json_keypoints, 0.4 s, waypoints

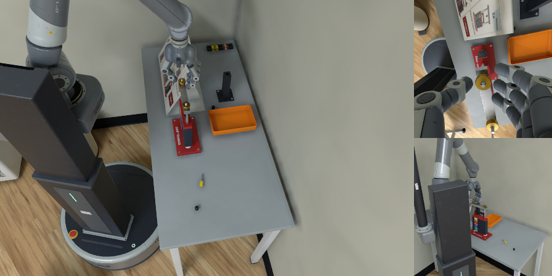R 289 -354 1063, 0 0 -100, 11 -99 0, 35, tips 0 -30 176, 30 28 178, 0 28 178, -30 28 178. Base. Camera -561 -576 1981, 54 7 -84, 17 -99 3
{"arm": {"points": [288.8, -354.0, 1183.1, 285.8, -326.3, 1063.1, 292.1, -381.2, 1063.0], "thumb": [0.0, -30.1, 176.2], "index": [30.3, 27.9, 177.8], "middle": [0.0, 28.5, 177.6], "ring": [-30.3, 28.2, 178.1]}, "base": [0.0, 0.0, 0.000]}

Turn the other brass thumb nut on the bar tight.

{"arm": {"points": [289.3, -354.3, 1182.9, 266.9, -338.2, 1062.9, 311.7, -370.5, 1062.9], "thumb": [0.0, -29.9, 176.5], "index": [30.3, 27.7, 178.6], "middle": [0.0, 28.6, 177.6], "ring": [-30.3, 28.3, 178.0]}}
